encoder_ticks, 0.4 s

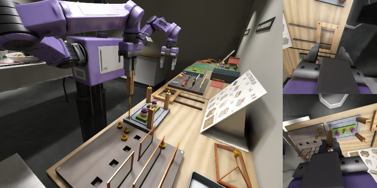R joints 121 49 88 121 -20 -121 -64, 370 -137 236, 0 0 -100, 1 100 0, 21. L joints 166 48 31 123 -22 -93 -16, 393 234 206, 0 0 -100, -100 -2 0, 67. Torso joints 747. Base. Camera 689 -560 392, -47 77 -43, 84 54 7
3430,2608,3048,3427,1821,675,1315,21,3937,2598,2398,3449,1796,992,1866,67,747,0,0,2048

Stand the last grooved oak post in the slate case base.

3414,2611,3051,3435,1806,683,1293,0,3938,2599,2398,3449,1796,992,1866,67,747,0,0,2048
